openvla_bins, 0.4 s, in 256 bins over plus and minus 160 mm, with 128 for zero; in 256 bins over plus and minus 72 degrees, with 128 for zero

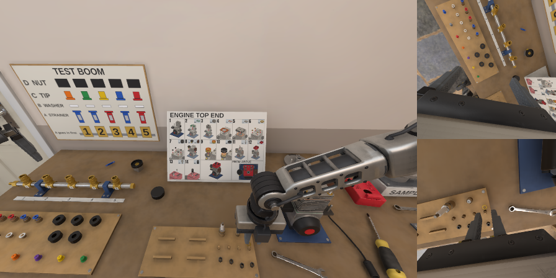R 125 281 448, 0 84 55, 100 1 -3, 22. L -415 66 309, -15 65 74, 63 -51 58, 110. Base. Camera 538, 0 -83 -55

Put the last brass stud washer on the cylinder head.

125 133 133 128 128 128 51 128 128 128 128 128 128 255 128 128 128
